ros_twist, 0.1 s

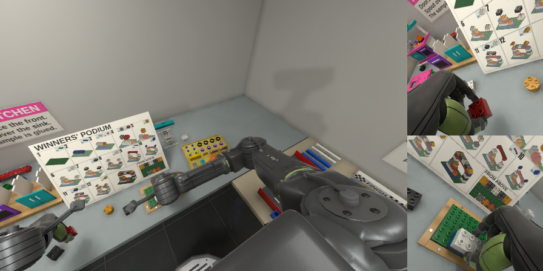R 422 -30 830, -1 1 -100, 100 1 -1, 14, tips 15 27 124, 16 67 125, 7 45 62, -10 43 56, -22 42 51. L 414 269 892, 0 1 -100, -91 -42 -1, 14, tips 15 -26 124, 16 -66 125, 7 -45 62, -10 -43 56, -22 -42 51. Base. Camera 94 -40 1440, 62 -36 -70, -50 -87 0

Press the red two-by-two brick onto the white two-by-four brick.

right_twist: {linear: {x: 0.005, y: -0.003, z: -0.001}, angular: {x: 0.00, y: 0.00, z: 0.00}}
right_gripper: {position: 0.000}
right_thumb: {thumb_x: 0.000, thumb_y: 0.000, thumb_z: 0.000}
right_index: {index_x: 0.000, index_y: 0.000, index_z: 0.000}
right_middle: {middle_x: 0.000, middle_y: 0.000, middle_z: 0.000}
right_ring: {ring_x: 0.000, ring_y: 0.000, ring_z: 0.000}
right_little: {little_x: 0.000, little_y: 0.000, little_z: 0.000}
left_twist: {linear: {x: 0.000, y: 0.000, z: 0.000}, angular: {x: 0.00, y: 0.00, z: 0.00}}
left_gripper: {position: 0.000}
left_thumb: {thumb_x: 0.000, thumb_y: 0.000, thumb_z: 0.000}
left_index: {index_x: 0.000, index_y: 0.000, index_z: 0.000}
left_middle: {middle_x: 0.000, middle_y: 0.000, middle_z: 0.000}
left_ring: {ring_x: 0.000, ring_y: 0.000, ring_z: 0.000}
left_little: {little_x: 0.000, little_y: 0.000, little_z: 0.000}
cmd_vel: {linear: {x: 0.000, y: 0.000}, angular: {z: 0.00}}
